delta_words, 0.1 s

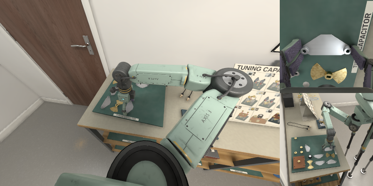R -72 476 324, 0 100 0, -23 0 -97, 96. Base. Camera 495, 0 74 67, 100 0 0

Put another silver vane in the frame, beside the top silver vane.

R up 5 tipaway 0 close 9 B500500500
